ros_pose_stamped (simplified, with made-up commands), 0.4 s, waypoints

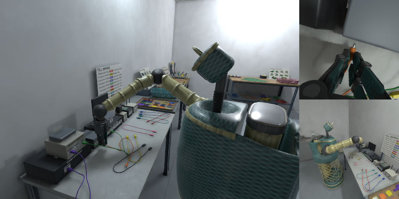R 699 158 855, 0 0 -100, 33 -94 0, 11. Base. Camera -106 699 1474, 58 -76 -31, -79 -61 2
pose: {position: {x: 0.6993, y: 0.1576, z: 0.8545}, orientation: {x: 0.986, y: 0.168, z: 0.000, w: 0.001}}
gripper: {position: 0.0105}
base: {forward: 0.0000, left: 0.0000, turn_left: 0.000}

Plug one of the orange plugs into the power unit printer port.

pose: {position: {x: 0.7017, y: 0.1579, z: 0.8523}, orientation: {x: 0.986, y: 0.167, z: 0.003, w: 0.000}}
gripper: {position: 0.0000}
base: {forward: 0.0001, left: 0.0000, turn_left: 0.000}
